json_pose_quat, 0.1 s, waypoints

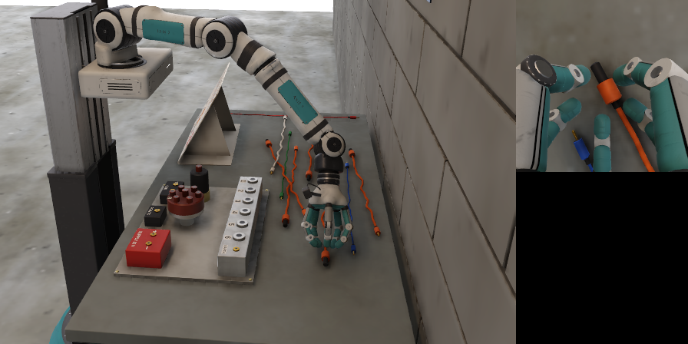R 688 -375 40, 1 -56 -83, -2 83 -56, 46, tips 0 -31 146, 29 -9 147, 18 25 147, -18 25 147, -29 -9 147. Base. Camera 629 -1648 832, -8 90 -42, 100 10 0
{"arm": {"position": [0.688, -0.375, 0.040], "rotation": [0.000, 0.011, -0.957, 0.291], "gripper": 0.046, "thumb": [0.000, -0.031, 0.146], "index": [0.029, -0.009, 0.147], "middle": [0.018, 0.025, 0.147], "ring": [-0.018, 0.025, 0.147], "little": [-0.029, -0.009, 0.147]}, "base": [0.000, 0.000, 0.000]}

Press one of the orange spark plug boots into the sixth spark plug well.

{"arm": {"position": [0.689, -0.381, 0.018], "rotation": [-0.002, 0.012, -0.956, 0.292], "middle": [0.018, 0.026, 0.147]}}
